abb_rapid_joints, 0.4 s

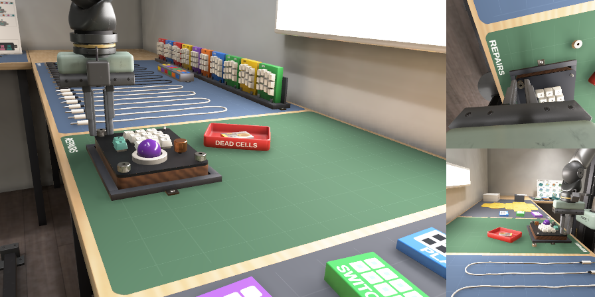R joints 33 30 -20 118 18 35 120, 332 -339 44, 0 0 -100, -8 -100 0, 15. Torso joints 482. Base. Camera -315 -247 235, 84 -42 -34, -43 -90 3
MoveAbsJ [32.7,30.3,-19.9,117.6,17.7,34.7,119.8], vmax, fine, tool0;
g_MoveTo 15.4;
Set_torso [481.7];
Set_base [0.0,0.0,0.0];

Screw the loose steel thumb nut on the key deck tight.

MoveAbsJ [44.7,29.3,-5.5,117.4,4.6,33.6,75.9], vmax, fine, tool0;
g_MoveTo 30.4;
Set_torso [482.8];
Set_base [-0.1,0.0,0.0];
